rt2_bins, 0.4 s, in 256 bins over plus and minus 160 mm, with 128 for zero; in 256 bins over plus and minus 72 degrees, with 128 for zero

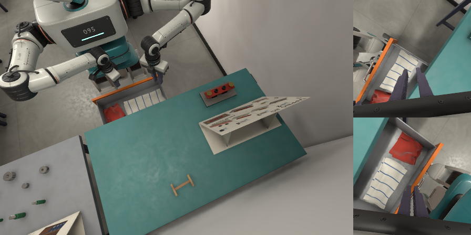R 229 -12 922, -10 -3 -99, -91 -40 11, 7. L 331 211 955, 0 0 -100, 77 64 0, 24. Base. Camera 858 108 1758, -33 12 -94, 41 91 -2

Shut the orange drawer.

0 120 147 126 126 130 99 254 128 128 128 128 128 128 208 128 128 128
